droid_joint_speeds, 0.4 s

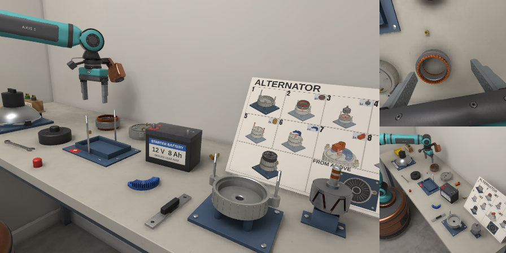R joints 18 0 97 0 83 -37, 624 -186 129, 0 0 -100, -31 95 0, 96. Base. Camera 185 -1121 318, 71 65 -29, 68 -73 5

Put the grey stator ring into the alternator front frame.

[0.03, 0.15, 0.03, 0.02, -0.18, -0.30, 0.13, 0.000, 0.000, 0.000]
